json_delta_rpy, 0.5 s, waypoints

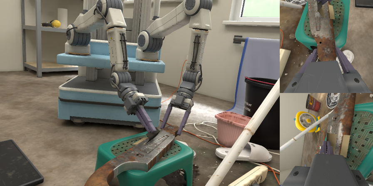R 783 200 210, 66 52 -54, -27 -51 -82, 2. L 645 289 163, 47 -33 -82, -55 -83 2, 63. Camera 1496 141 512, -97 1 -24, -1 100 9

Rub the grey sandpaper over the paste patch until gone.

{"right": {"position": {"x": -35.7, "y": -49.0, "z": 18.9}, "grip": 0.05}, "left": {"position": {"x": 0.7, "y": -0.2, "z": -1.3}, "rotation": {"roll": 0.5, "pitch": -0.3, "yaw": -0.3}, "grip": 0.74}}
